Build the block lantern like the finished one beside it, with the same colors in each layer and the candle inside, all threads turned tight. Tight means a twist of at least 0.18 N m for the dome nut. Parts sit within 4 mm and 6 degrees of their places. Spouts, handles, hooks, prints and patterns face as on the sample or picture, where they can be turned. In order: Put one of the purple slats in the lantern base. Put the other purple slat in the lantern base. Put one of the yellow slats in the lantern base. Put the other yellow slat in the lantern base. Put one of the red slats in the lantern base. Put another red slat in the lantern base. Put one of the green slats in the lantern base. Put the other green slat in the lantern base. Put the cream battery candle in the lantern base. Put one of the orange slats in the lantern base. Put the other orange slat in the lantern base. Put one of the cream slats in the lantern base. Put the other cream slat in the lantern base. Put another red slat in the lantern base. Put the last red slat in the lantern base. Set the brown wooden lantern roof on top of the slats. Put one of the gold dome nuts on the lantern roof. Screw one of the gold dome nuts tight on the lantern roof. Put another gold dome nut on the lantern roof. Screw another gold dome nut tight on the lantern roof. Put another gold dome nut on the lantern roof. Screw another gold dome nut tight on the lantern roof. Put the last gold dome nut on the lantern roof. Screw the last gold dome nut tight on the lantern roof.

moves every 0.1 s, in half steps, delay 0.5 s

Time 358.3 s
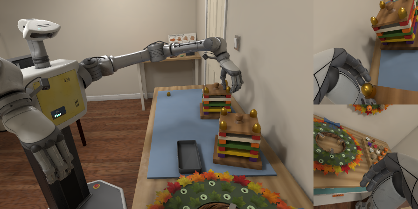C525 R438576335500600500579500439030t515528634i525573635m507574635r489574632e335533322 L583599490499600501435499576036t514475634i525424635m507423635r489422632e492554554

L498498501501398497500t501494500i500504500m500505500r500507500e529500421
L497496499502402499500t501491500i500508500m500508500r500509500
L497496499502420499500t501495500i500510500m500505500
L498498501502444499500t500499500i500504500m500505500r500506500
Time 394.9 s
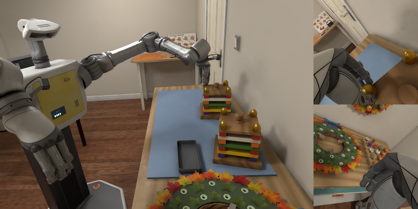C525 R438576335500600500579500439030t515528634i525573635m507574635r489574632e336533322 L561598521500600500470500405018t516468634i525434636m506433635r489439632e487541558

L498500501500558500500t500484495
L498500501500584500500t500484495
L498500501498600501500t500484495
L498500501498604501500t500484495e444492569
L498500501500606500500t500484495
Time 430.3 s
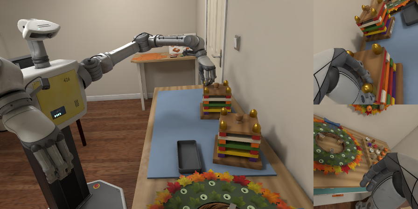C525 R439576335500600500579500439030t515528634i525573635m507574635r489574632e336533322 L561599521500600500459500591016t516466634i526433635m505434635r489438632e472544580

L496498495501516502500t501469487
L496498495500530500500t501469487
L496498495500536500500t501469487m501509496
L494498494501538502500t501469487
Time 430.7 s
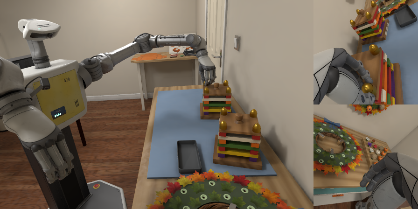C525 R439576335500600500579500439030t515528634i525573635m507574635r489574632e336533322 L561599521501600500465500593016t516466634i526433635m505434635r489438632e474545578

L494498494501540502500t501469487
L494498494501538502500t500469487
L494498494501526502500t500469487i497520492e524504468
Lt500469487
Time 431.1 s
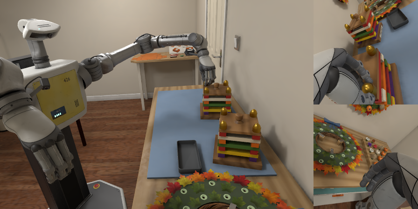C525 R439576335500600500579500439030t515528634i525573635m507574635r489574632e336533322 L561599521501600500477501597016t516466634i526433635m505434635r489438632e476546577

Lt500469487i496520492m501505497
Lt500469487m501504498
Lt500470487
L496496499500500500500t500470487
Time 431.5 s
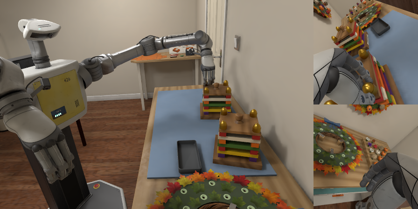C525 R439576335500600499579500439030t515528634i525573635m507574635r489574632e336533322 L562599521501600499502501600016t516466634i526432635m506437634r489438632e481549571

Lt500470487
Lt500470488
Lt500471488
L497498499500500500500t500471488
Lt500471488
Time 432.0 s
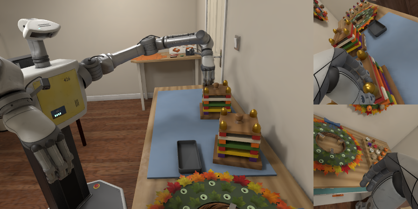C525 R439576335500600500579500439030t515528634i525573635m507574635r489574632e335532322 L561599521501600499504501600015t516466634i525432635m506437634r489438632e482549569

Lt499471488
Lt499471488
Lt499471488
Lt499485495i498511497m500502499
Lt500501500i500501500m500501500
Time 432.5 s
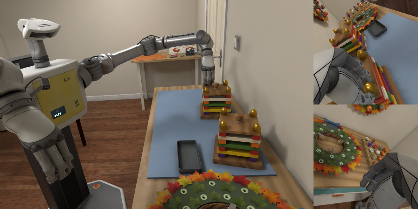C525 R439576335500600500579500439030t515528634i525573635m507574635r489574632e335532322 L562599521501600499504501600015t516465634i525431635m506437634r489438632e482549569

Li500499500m500499500r500499500
hold
Lt500500499i500499500m500498500r500498500
Lm500498500r500498500
Lt499504500i500495500m500494500r500495500
Lt499509500i499491499m500488500r500490500
Lt499507501i499493500m500489501r500490500
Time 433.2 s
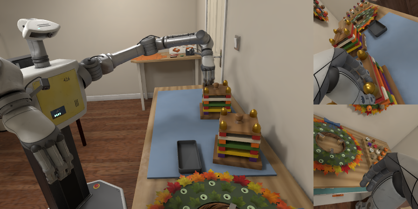C525 R439576335500600500579500439030t515528634i525573635m507574635r489574632e336532322 L562599521501600499504501600019t516468634i526430635m506436634r489437632e482549569

Li500498500m500494501r500492500
hold
Li500502500
Lt500499500
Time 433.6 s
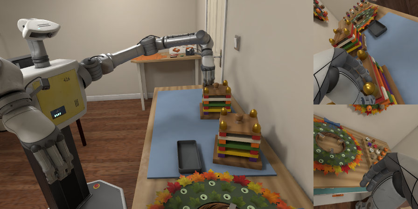C525 R439576335500600500579500439030t515528634i525573635m507574635r489574632e336532322 L562599521501600499504501600025t515470633i526426635m506431634r488433632e482549569

hold
hold
L495484498
L492470496503502501500t500502500i500498500m500499500r500498500
L489452498t499505500i500495500m500495500r500495500
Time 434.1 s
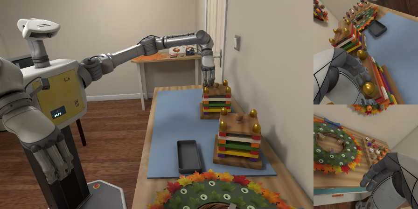C525 R439576335500600500579500439030t515528634i525573635m507574635r489574632e336532322 L562599521501600499504501600037t514475634i525423635m506423635r488423632e482549569

L482438502500500500500t499508500i500492500m500492500r500492500
L458436513t498510500i500490500m500490500r500490500
L434442522i500493500
L417452530
L413464529
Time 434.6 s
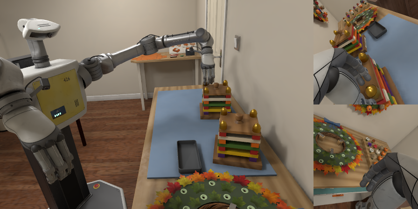C525 R439576335500600500579500439030t515528634i525573635m507574635r489574632e336532322 L561595521500600500505500600038t514476634i525422635m506422635r488422632e482548569

L422474526
L434478522
L450486516
L465492510
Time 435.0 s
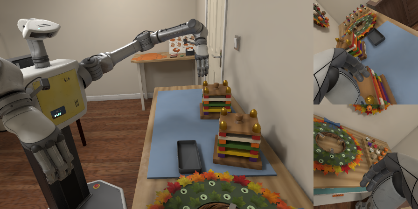C525 R439576335500600500579500439030t515528634i525573635m507574635r489574632e336532322 L551583524501600500504500600059t512486634i525412635m506412636r488411632e476543575

L481496505
hold
hold
hold
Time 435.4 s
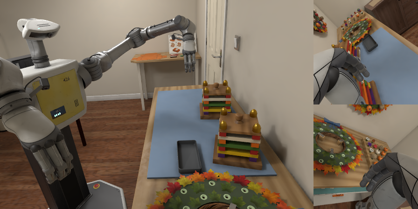C525 R438576335500600500579500439030t515528634i525573635m507574635r489574632e336532322 L534577530501600500504500600060t512487634i525411635m506411635r488411632e460537588

hold
hold
hold
hold
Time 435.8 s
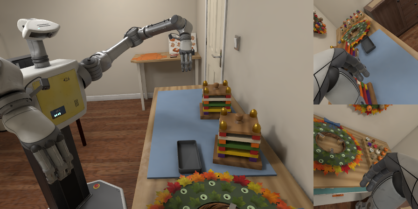C525 R439576335500600500579500439030t515528634i525573635m507574635r489574632e336532322 L532577530500600500504500600060t512487634i525411635m506411635r488411632e458537589

hold
hold
hold
hold
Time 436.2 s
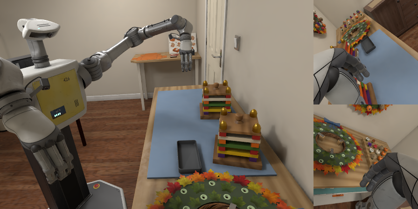C525 R439576335500600500579500439030t515528634i525573635m507574635r489574632e336532322 L532577530500600500504500600060t512487634i525411635m506411635r488411632e458537589

hold
hold
hold
hold
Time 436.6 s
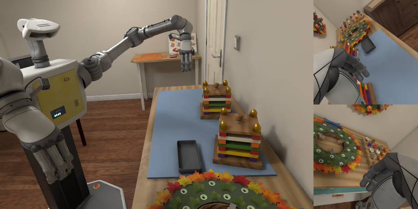C525 R439576335500600500579500439030t515528634i525573635m507574635r489574632e336532322 L532577530500600500504500600060t512487634i525411635m506411635r488411632e458537589

done
